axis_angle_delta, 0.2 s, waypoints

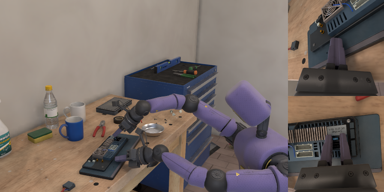R 571 -330 941, 58 -34 -74, -51 -86 0, 13. L 590 -168 909, 80 -51 -32, -57 -47 -67, 0. Camera 747 848 1518, -23 -92 -32, -97 24 1

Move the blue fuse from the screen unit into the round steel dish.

right position: 0.4 -0.2 -0.6; rotation: -0.58 0.81 0.09 0.5
left position: 0.0 0.0 -0.2; rotation: 0.72 0.69 0.11 0.4; gripper: 0.0
